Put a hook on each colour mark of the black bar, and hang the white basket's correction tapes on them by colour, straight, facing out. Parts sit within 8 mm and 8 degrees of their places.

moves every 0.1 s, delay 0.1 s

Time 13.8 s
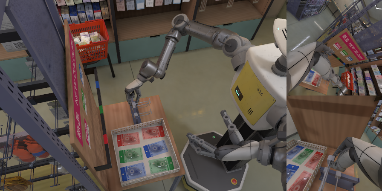C555 R488769421505587451402495480005t516535634i517566636m507547569r489546561e559708523 L550647326456519588579462548103t509510633i525388635m506387635r489387631e614693243

R513470457499499500500t503520493m500501499e478499482
R512468458t503520493
R512466460t503520493
R508463463t503520493
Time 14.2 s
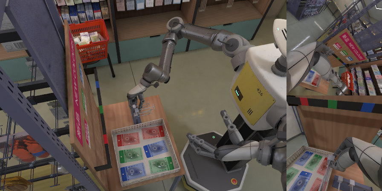C555 R493755403506587450402494479006t516535634i517566636m507548568r489546560e550708515 L550647326456519588579462548103t509510633i525388635m506387635r489387631e614693243

R503460465t503520493
R497459466t503520493
R491459466t503520493e471481469
R486461467t502520493e472478468
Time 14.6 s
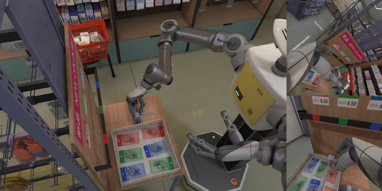C555 R491738387506586450402495479006t516535634i517566636m507548568r489546560e539702504 L550647326456519588579462548103t509510633i525388635m506387635r489387631e614693243

R483462468t502520493
R481464467500500500500t502520493
R479465467t502520493
R477466466t502520493
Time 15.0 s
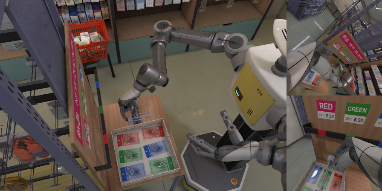C555 R482723373507587450402495479006t516535634i517566636m507548568r489546560e528694489 L550647325456519588579462548103t509510633i525388635m506387635r489387631e614693243

R476468466t502520493
R474469465t502520493
R474472466t502520493
R475475468t502520493e489482459
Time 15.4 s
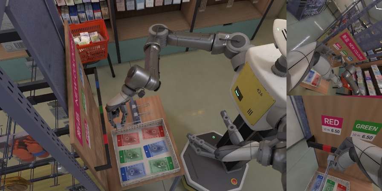C555 R471710357507587451402496478006t516535634i517566636m507548568r489546560e521686471 L550647325456519588579462548103t509510633i525388635m506387635r489387631e614693243

R477480472t502520493
R482487480t502520493
R488494489t502520493
R494497496t502520493
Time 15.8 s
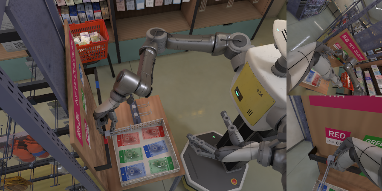C555 R463704347507587451402495478006t516535634i517566636m507548568r489546560e519681459 L550647325456518588579462548103t509510633i525388635m506387635r489387631e614693243

R498499501t502520493
Rt502520493
Rt502520493
Rt502520493
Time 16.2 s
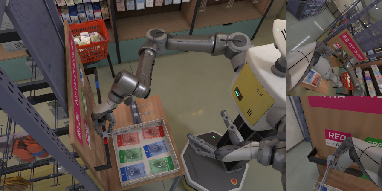C555 R462704347506587450402495479006t516535634i517566636m507548568r489546560e519682459 L550647325456519588579462548103t509510633i525388635m506387635r489387631e614693243

Rt502520493
R501499503t502520493
R501499504t502520493
Rt502520493
Rt502520493
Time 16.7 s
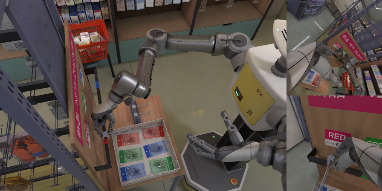C555 R462705347506587450402495479006t516535634i517566636m507548568r489546560e519682459 L550647325456518588579462548103t509510633i525388635m506387635r489387631e614693243

Rt502520493
Rt502520493
R501501501t502520493
R501503501499500500500t502520493
R500505501498501500500t502520493
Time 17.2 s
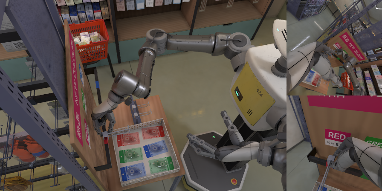C555 R462705347506586450402495479006t516535634i517566636m507548568r489546560e519682459 L550647325456518588579462548103t509510633i525388635m506387635r489387631e614693243

R500506501498501500500t502520493
R500507501t502520493
R498508500t502520493
R498510500t502520493
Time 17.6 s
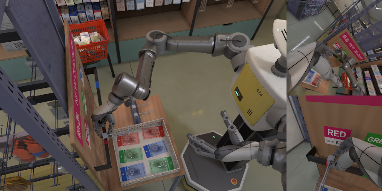C555 R461709347506586449402494480006t516535634i517566636m507548568r489546560e519685459 L550647325456519588579462548103t509510633i525388635m506387635r489387631e614693243

R500514501t502520493
R501515502t502520493
R501514502t502520493
R501509501t502520493
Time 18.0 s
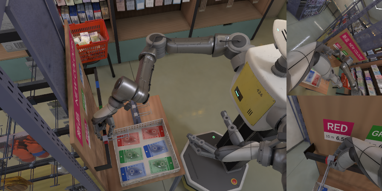C555 R461715347506586449402495480006t516535634i517566636m507548568r489546560e519690459 L550647325456519588579462548103t509510633i525388635m506387635r489387631e614693243

R501503501t502520493
Rt502520493
Rt502520493
Rt502520493
Rt501510497i502489497
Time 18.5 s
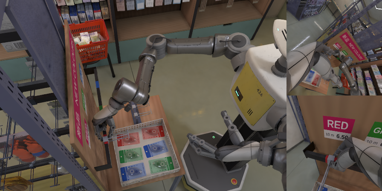C555 R461716346506586448402494480006t516535634i517566636m507548568r489546560e519690459 L550647325456518588579462548103t509510633i525388635m506387635r489387631e614693243

Rt500501500i500500501
Rt500499500i500501500
hold
Rt500499500i500500499
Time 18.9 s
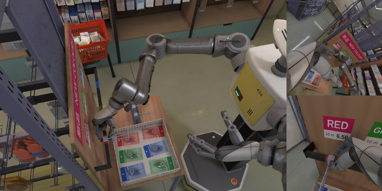C555 R461716346506586449402494480009t516533634i517568636m507548568r489546560e519690459 L550647325456518588579462548103t509510633i525388635m506387635r489387631e614693243

Ri500501500
Rt499496500i499505500m500500501r500500501
R501499502t499492499i500508499m500500502r500498505
Rt499493500i500506500m500499508r500499506
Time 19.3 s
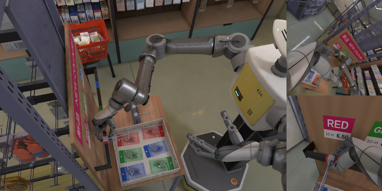C555 R461716346506586449402494480015t515529634i516572636m507548569r489546562e519690459 L550647325456518588579462548103t509510633i525388635m506387635r489387631e614693243

Rt500498500i500503500m500499505r500499506
Rm500499508r500499506
Rm500500506
R501495504r500499503
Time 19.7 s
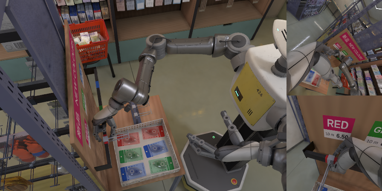C555 R460716346506586449402494480018t515527634i516575636m507547578r489544570e519690459 L550647325456518588579462548103t509510633i525388635m506387635r489387631e614693243

R501489507
R500483511r500500501e500488506
R500479515e500484509
R504480521
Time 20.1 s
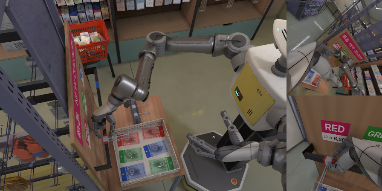C555 R460710350505586448402494480018t515527634i516575636m507547580r489544571e520686463 L550647325456518588579462548103t509510633i525388635m506387635r489387631e614693243

R510487529
R514495538
R518501546
R520506551500499500500
